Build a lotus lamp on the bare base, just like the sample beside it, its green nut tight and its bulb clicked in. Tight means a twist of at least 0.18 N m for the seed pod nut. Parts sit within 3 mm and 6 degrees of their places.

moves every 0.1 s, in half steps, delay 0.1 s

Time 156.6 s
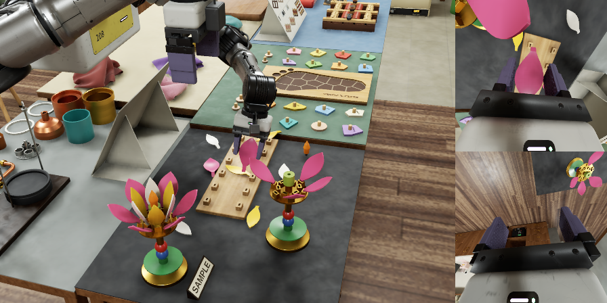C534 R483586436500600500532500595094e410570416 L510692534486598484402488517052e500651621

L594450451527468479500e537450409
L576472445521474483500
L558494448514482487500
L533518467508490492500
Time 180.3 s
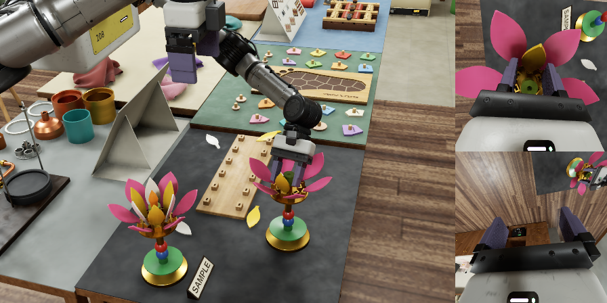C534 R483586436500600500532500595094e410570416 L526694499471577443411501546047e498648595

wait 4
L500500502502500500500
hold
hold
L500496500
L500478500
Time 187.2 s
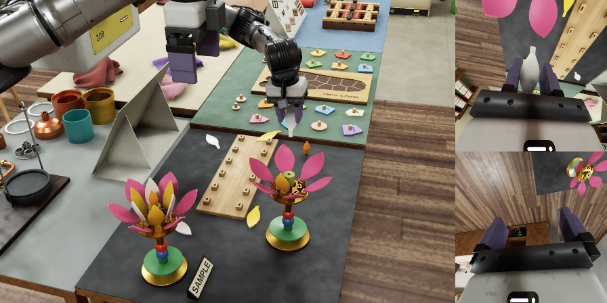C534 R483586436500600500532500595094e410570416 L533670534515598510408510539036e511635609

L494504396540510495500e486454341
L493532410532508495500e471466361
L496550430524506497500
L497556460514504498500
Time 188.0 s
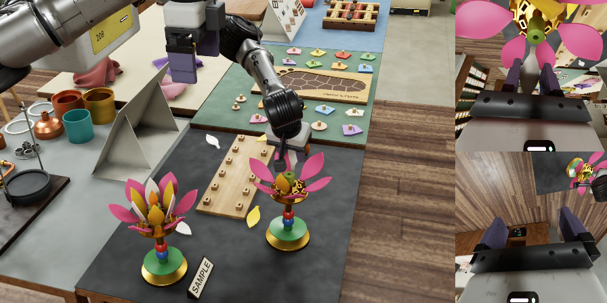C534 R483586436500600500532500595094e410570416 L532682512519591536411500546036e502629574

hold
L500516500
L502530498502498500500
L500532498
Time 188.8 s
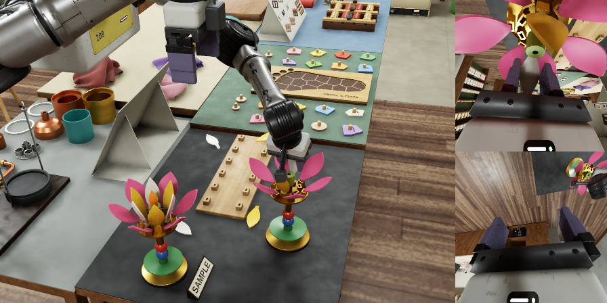C534 R483586436500600500532500595094e410570416 L532688512519591537411500545036e499631571

hold
L500500500
hold
L500504498
L500508498
L500510500
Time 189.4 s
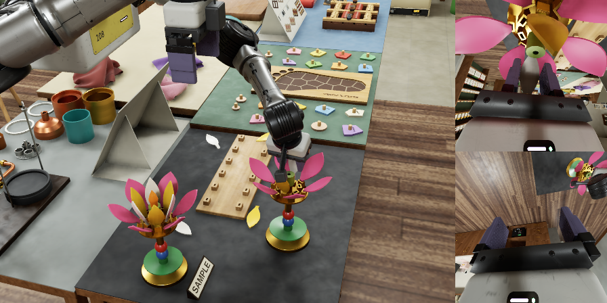C534 R483586436500600500532500595094e410570416 L533689512519591537411500545036e499631571

L500510502
L500512500
L500512500
L500512500
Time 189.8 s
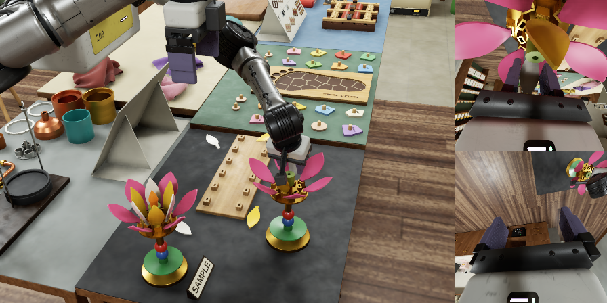C534 R483586436500600500532500595094e410570416 L533691512519591537411500545036e498632570

L500512500
L500510500
L500506500
hold
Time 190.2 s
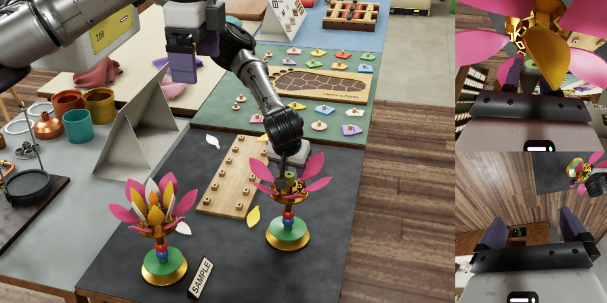C534 R483586436500600500532500595094e410570416 L533694512519591537411500545036e497633570

hold
L500502500500500500510
L500502500500500500504
hold
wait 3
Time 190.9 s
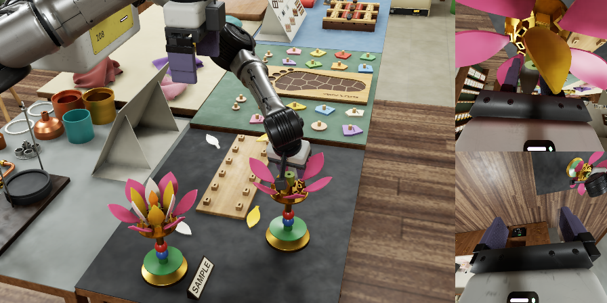C534 R483586436500600500532500595094e410570416 L533694512519591537411500545040e497633570

hold
L500474500
L498444500498500502500
L494420506488498504500e542482548
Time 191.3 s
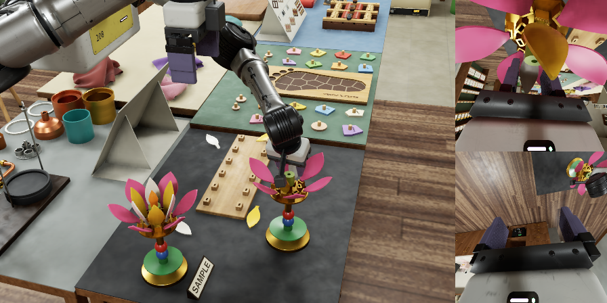C534 R483586436500600500532500595094e410570416 L532688512518591536411500545040e499631572

L488406514476498507500e552486570
L481396523466496511500e547496588
L473394527457494514500e537506593
L467408535457492514500e525516593
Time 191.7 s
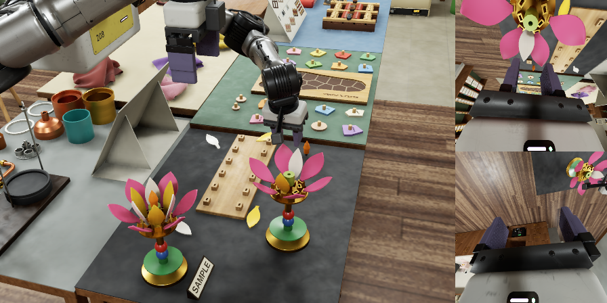C534 R483586436500600500532500595094e410570416 L528666516511599513410505542040e509630590

L462428543461494515500e511524588
L458466547466494513500e497538584
L458506547470494513500
L460552543465494517500
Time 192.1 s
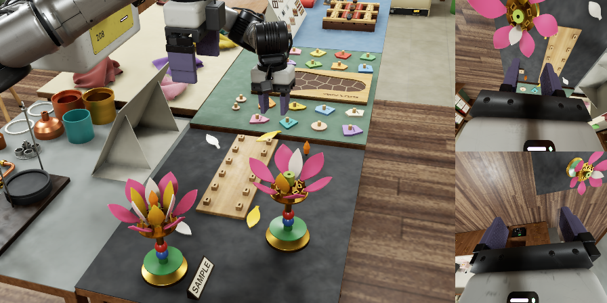C534 R483586436500600500532500595094e410570416 L519658525502599486407507537040e509638608

L467584535459494519500
L471606527457494518500
L475612519455494520500e425572585
L480614513453496522500e421562573
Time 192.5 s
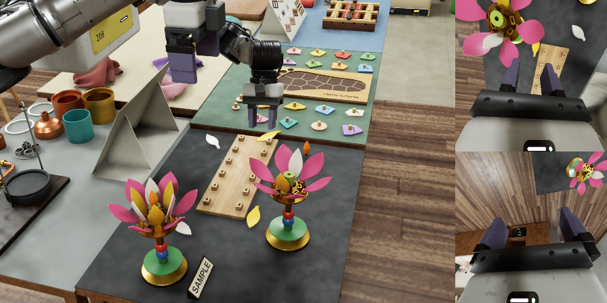C534 R483586436500600500532500595094e410570416 L513678531490589456405505531040e495655628

L486616509455496520500e422556555
L488618508463496517500e431546532
L492618508476496513500
L496620506486498507500
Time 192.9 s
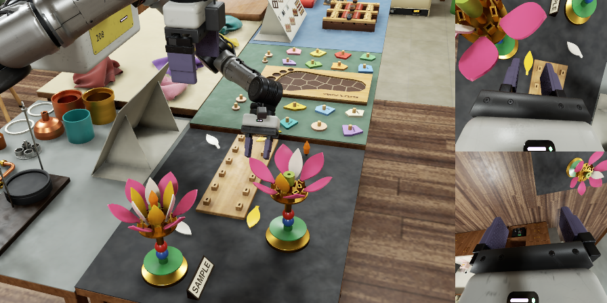C534 R483586436500600500532500595094e410570416 L510704533481572434404500527040e480665636

L496620504
L496612504
L498598504
L498578502
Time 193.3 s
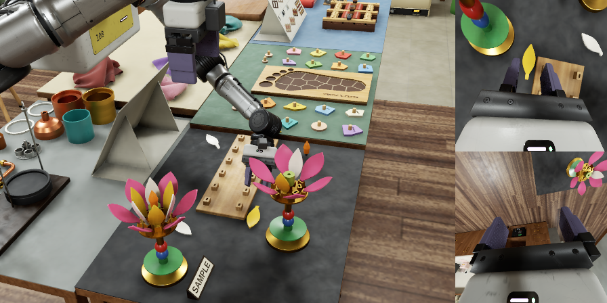C534 R483586436500600500532500595094e410570416 L510728534480570432404500527040e474670629

L498558500
L500530500
hold
L502500502
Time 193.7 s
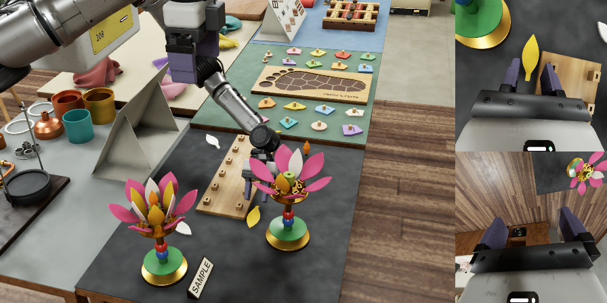C534 R483586436500600500532500595094e410570416 L509736534480570432404500527040e472671625

hold
L500500500500498500476
L500502498
L500506500
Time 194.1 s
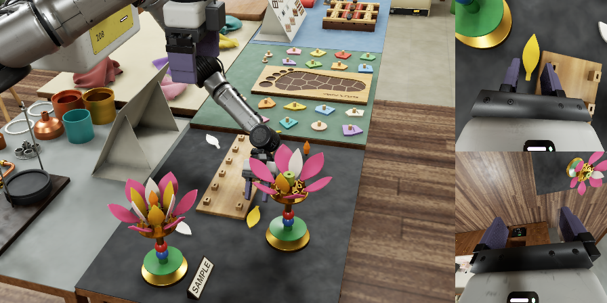C534 R483586436500600500532500595094e410570416 L509736534481571432404500526040e472671625

L500506498
L500506500
L500506500
L500508500
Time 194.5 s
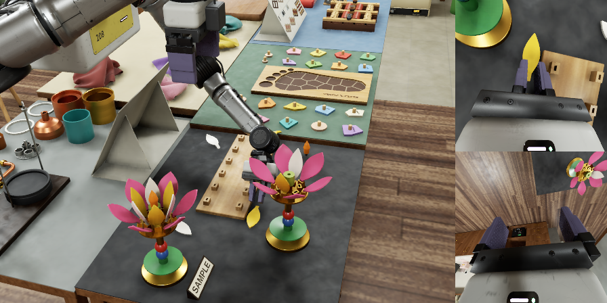C534 R483586436500600500532500595094e410570416 L509737534481570432404500526016e472671625

L500510500
L502514500502500498500
L502518500
L500520500
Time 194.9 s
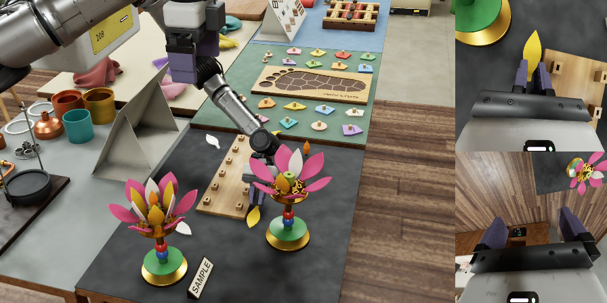C534 R483586436500600500532500595094e410570416 L510740534482571432404500526016e472672623

L498514500
hold
hold
hold
L500500500500500500492
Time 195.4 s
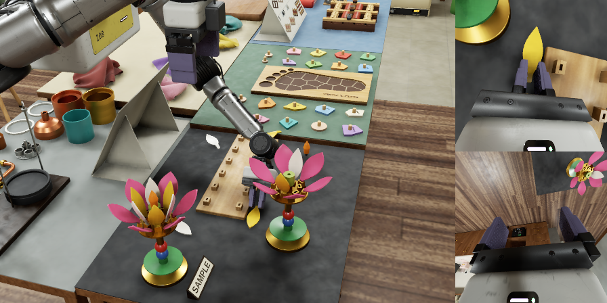C534 R483586436500600500532500595094e410570416 L509742534482571432404500526016e471672622

hold
hold
hold
hold
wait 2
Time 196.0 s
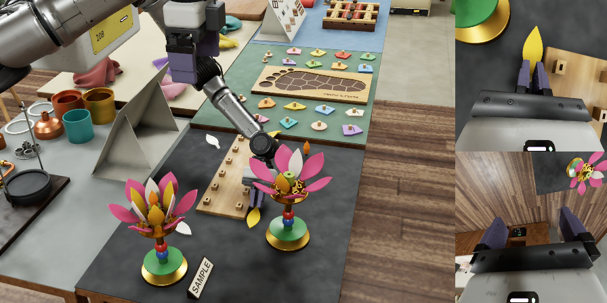C534 R483586436500600500532500595094e410570416 L509742534482571432404500526009e471672622

hold
L500476500
L502452504e513492534
L511448524
L522458547500498502500
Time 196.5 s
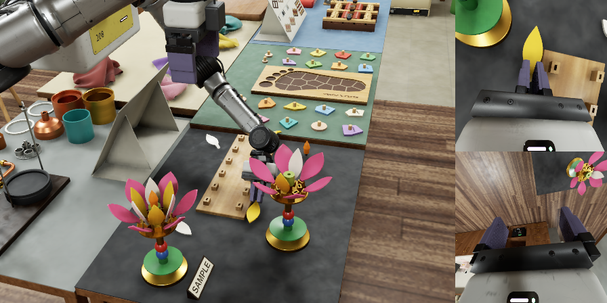C534 R483586436500600500532500595094e410570416 L510734536482571432404501526009e473670628

L533472573500496502500
L543484596500494502500
L550492610500494500500
L550498612500494500500
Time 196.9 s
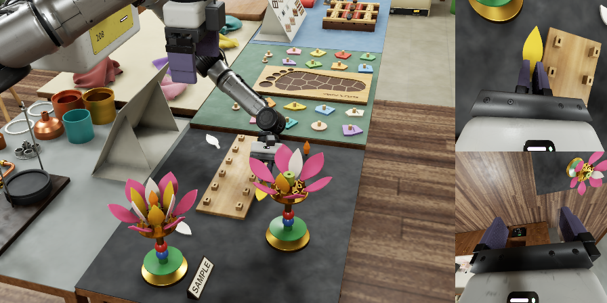C534 R483586436500600500532500595094e410570416 L519730556484571432403500522009e474667642

L550504612500492502500
L550508614500492502500
L550514614502494502500
L548518608502494500500e513480528
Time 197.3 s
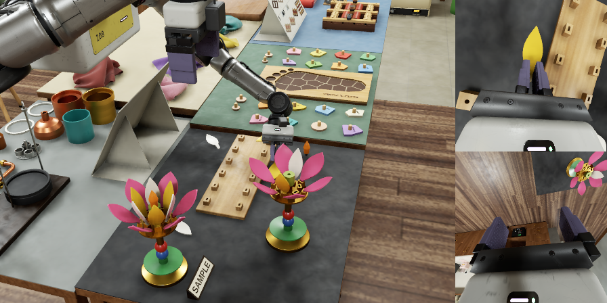C534 R483586436500600500532500595094e410570416 L530731581487571431402498517009e474663653

L543526592500494500500
L533532575500494500500
L519536541
L507534514
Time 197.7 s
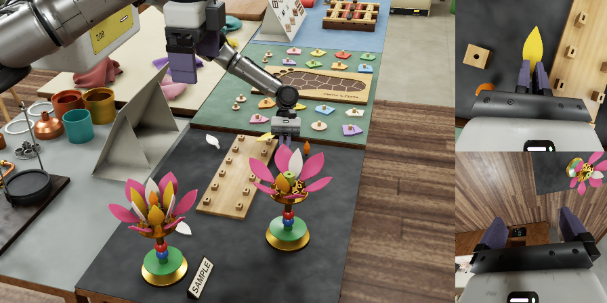C534 R483586436500600500532500595094e410570416 L537738597489571431401498513009e477661653

L504526502
L500518502
L500508502
hold
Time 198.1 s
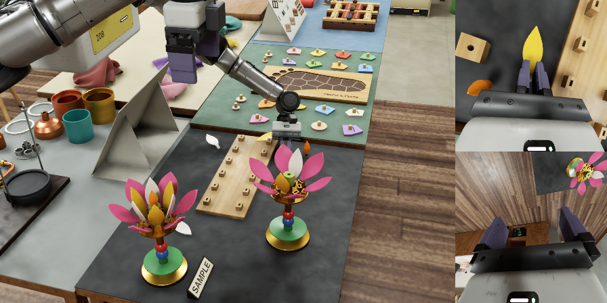C534 R483586436500600500532500595094e410570416 L537742597489571431401498513009e478662649

hold
hold
L500500500500500500538
hold
L500500500
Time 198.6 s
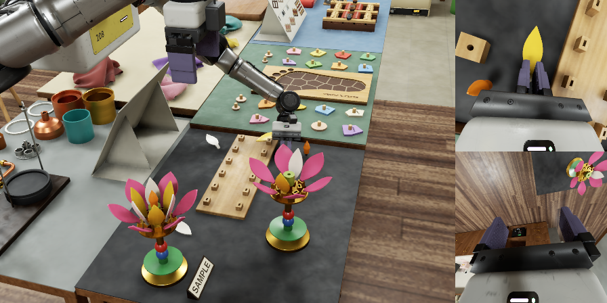C534 R483586436500600500532500595094e410570416 L537742597489571431401498513014e478662649

hold
hold
hold
hold
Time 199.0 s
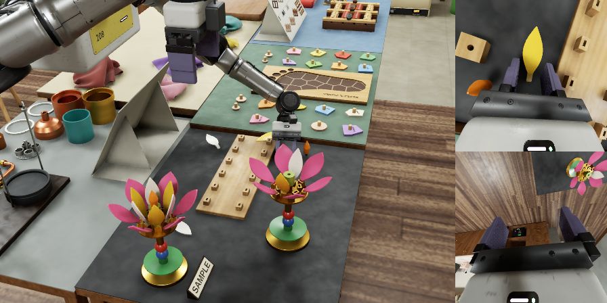C534 R483586436500600500532500595094e410570416 L537742597489571431401498513047e478662649

hold
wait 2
L503484516504504496500
L505470530506512490500
L507472534515526477500
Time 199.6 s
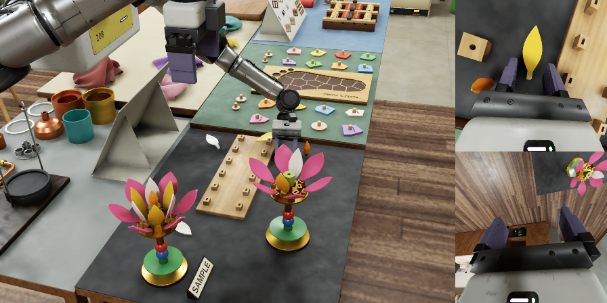C534 R483586436500600500532500595094e410570416 L538739601489574433402501517047e477661653

L503482526521540465500
L503484518525550459500
L503484520527556459500
L503482520529560463500
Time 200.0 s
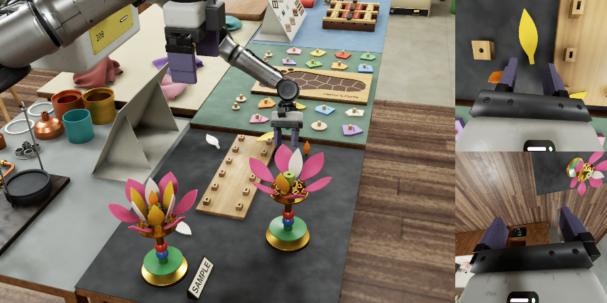C534 R483586436500600500532500595094e410570416 L538735606492587452418521553047e478656661

L503480516529562467500
L502480506529562471500
L500484498531564475500
L498490490533566481500e532482487
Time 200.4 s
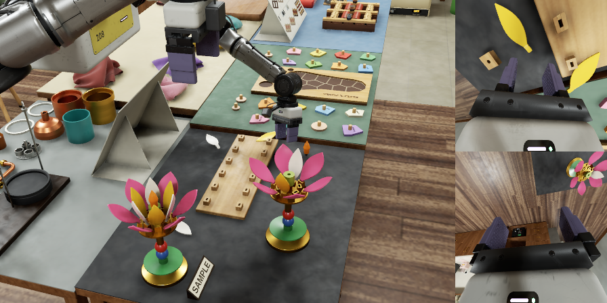C534 R483586436500600500532500595094e410570416 L539731608496597476457520588047e482651664

L499494484533566485500
L499498482532566489500
L495502482534566493500
L497504482536566497500
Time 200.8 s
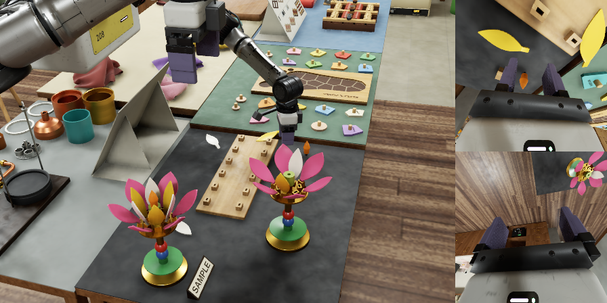C534 R483586436500600500532500595094e410570416 L538730604499600503507497600047e489649658

L499504482536568501500
L499504484536566507500
L497504484538564511500
L497504482537564515500
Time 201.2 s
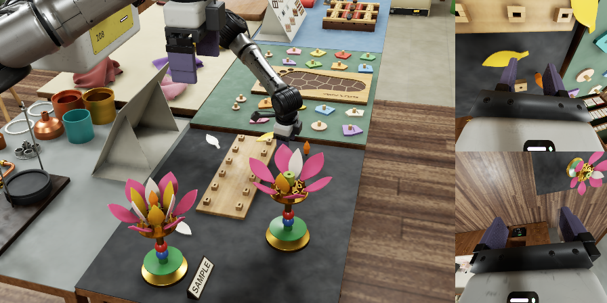C534 R483586436500600500532500595094e410570416 L538731601503595530555473579047e495649646

L497504482537562519500e528496435
L497504484539560523500
L497504484541558525500
L497506482541556529500
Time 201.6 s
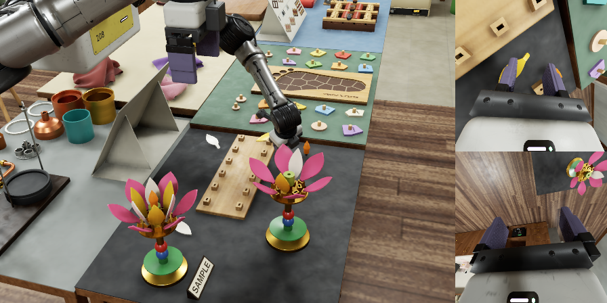C534 R483586436500600500532500595094e410570416 L537732597507584554588469536047e500649631

L497506482541554533500
L497504484539546535500
L497504484535540533500
L498508486527530529500
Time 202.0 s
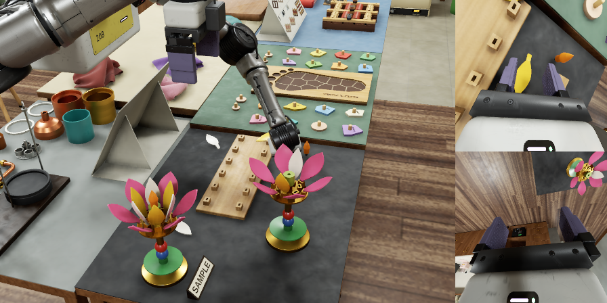C534 R483586436500600500532500595094e410570416 L536733593511568573599489496047e500650614

L498512488519520521500
L498510492510510510500
hold
hold
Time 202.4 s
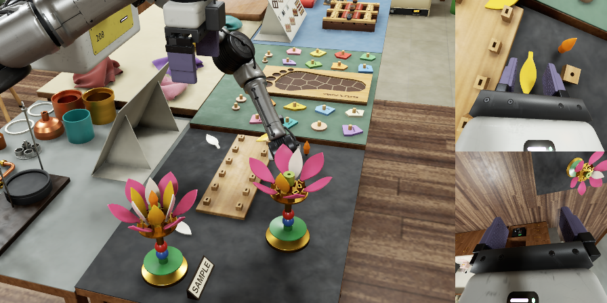C534 R483586436500600500532500595094e410570416 L536735591511562578599500486047e498652607

L500500502500500500500
L500502500
L500514500
L500526498
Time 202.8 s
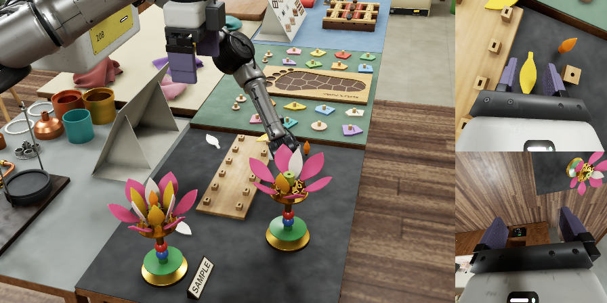C534 R483586436500600500532500595094e410570416 L536736592511562578599500486047e497652605

L498530498
L500526498
L500514500
hold
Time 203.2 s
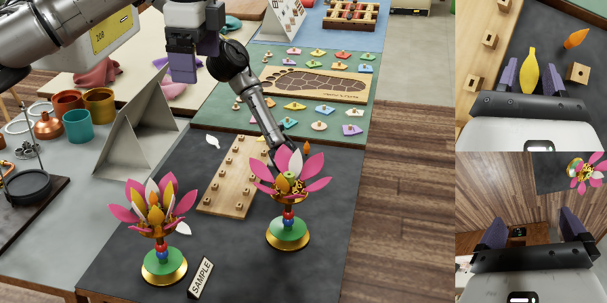C534 R483586436500600500532500595094e410570416 L536742591511562578599500486047e493655599

hold
hold
L500500500500500500482
hold
hold
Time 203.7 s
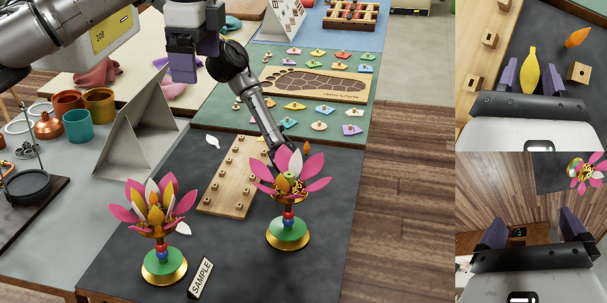C534 R483586436500600500532500595094e410570416 L536742591511562578599500486046e493655599

hold
hold
hold
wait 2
L502472498
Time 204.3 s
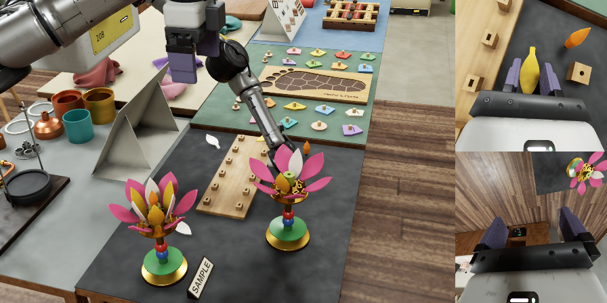C534 R483586436500600500532500595094e410570416 L536742591511562578599500486036e493655599

L506442494498498496500
L523418485489490482500e554454566
L533406467479480469500
L542400447471472461500
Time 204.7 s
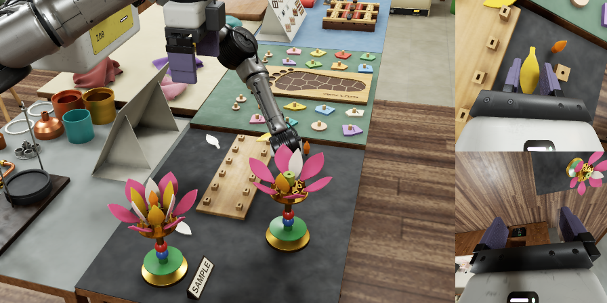C534 R483586436500600500532500595094e410570416 L540726587514567573599487493036e503647612

L546400436466466457500
L547402426464464457500
L545406420461462459500
L537412411461462461500
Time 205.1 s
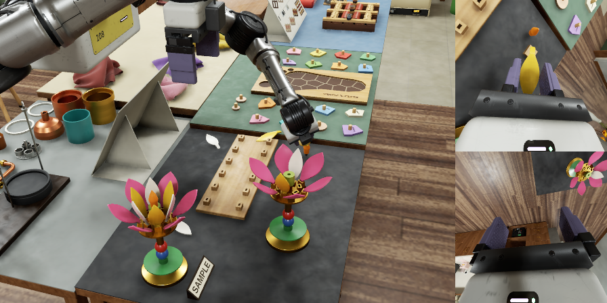C534 R483586436500600500532500595094e410570416 L550705572520579558587459526036e509639614

L531414407461460463500e515470473
L521418403459458467500
L514418398457458470500
L500426394459458473500
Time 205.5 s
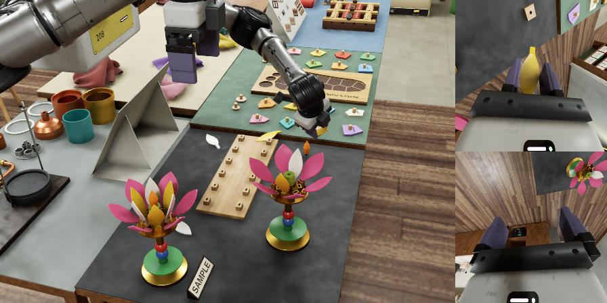C534 R483586436500600500532500595094e410570416 L555686551526588539561453564036e511634607

L488430390457456474500
L474440389457454478500
L462450389455454482500e484502443
L446468390455454484500
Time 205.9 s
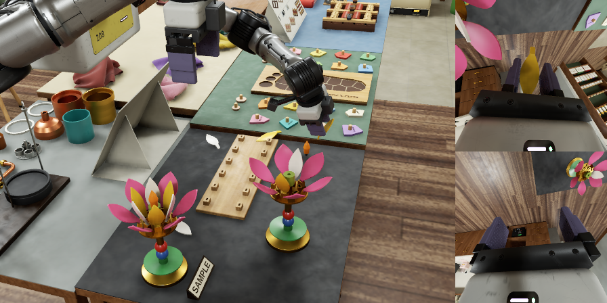C534 R483586436500600500532500595094e410570416 L550673526532593520527471592036e509633594

L438486396456456486500
L439516416462464493500
L450540442472472495500
L471552471484484497500
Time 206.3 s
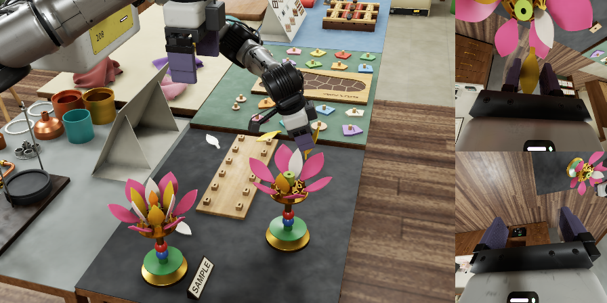C534 R483586436500600500532500595094e410570416 L538675508535594503498497600036e501640585

L486552488
L496532498498500500500
hold
hold
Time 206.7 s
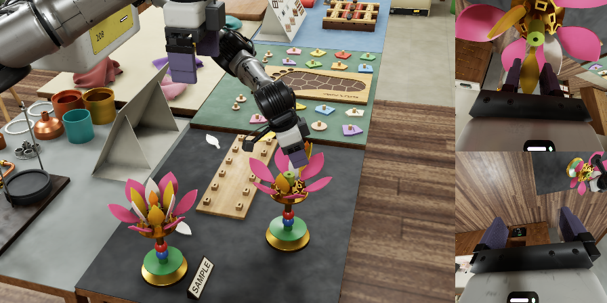C534 R483586436500600500532500595094e410570416 L536682506535593501496500600036e498643584

hold
L500514500502500500500
L500528500502498498500
L500530500502498498500
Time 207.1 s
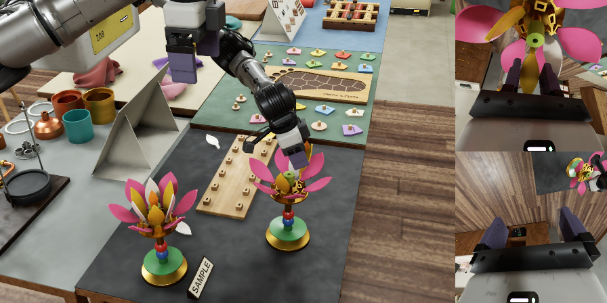C534 R483586436500600500532500595094e410570416 L536685506536593502495499600036e497644584

L500524500e500500498
hold
hold
L500500500
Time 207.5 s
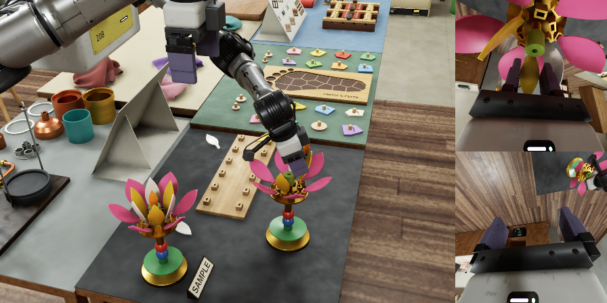C534 R483586436500600500532500595094e410570416 L536688506536593503495499600036e497644583

L500502500
hold
L498502500
L498506500
L498508500
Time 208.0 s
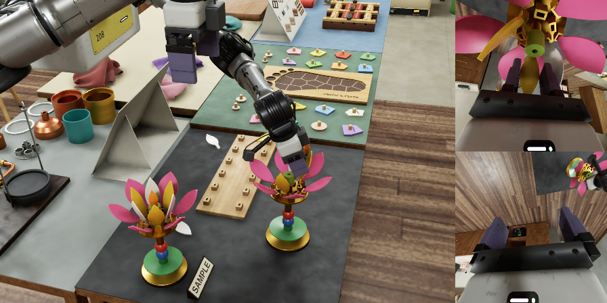C534 R483586436500600500532500595094e410570416 L536689506536593503495499600036e497644583

L500510500
L500512500
L500512500
L500512500
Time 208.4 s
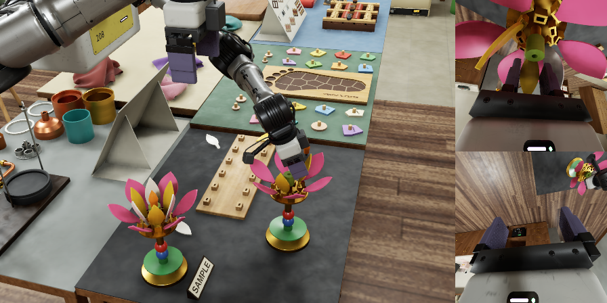C534 R483586436500600500532500595094e410570416 L536691506536593503495499600036e496645583

L500510500
L500510500
L500510500
L500508500
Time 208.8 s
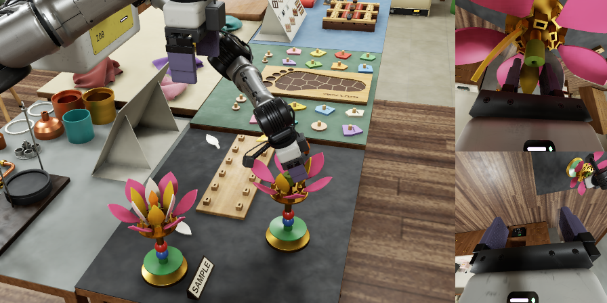C534 R483586436500600500532500595094e410570416 L536693506536593503495499600036e495646583

hold
hold
L498500500500500500500
hold
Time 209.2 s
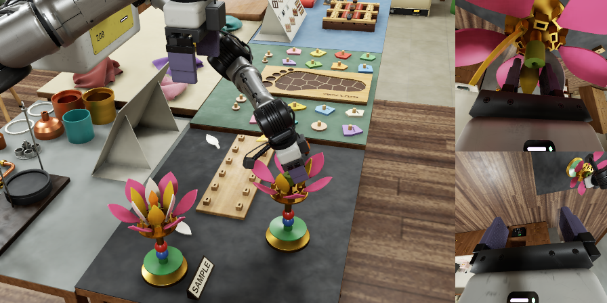C534 R483586436500600500532500595094e410570416 L536693506537593503495499600036e495646583

hold
hold
L500500500500500500510
L500500500500500500504
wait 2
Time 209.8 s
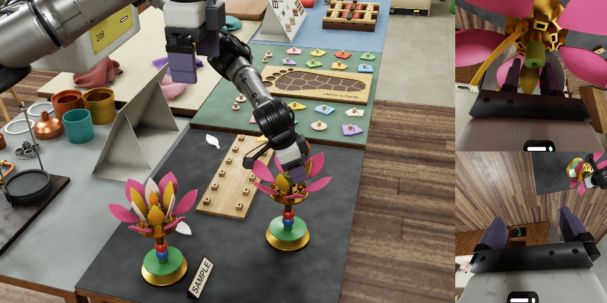C534 R483586436500600500532500595094e410570416 L536693506537593503495499600040e495646583

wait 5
L502500502
hold
hold
L492480502
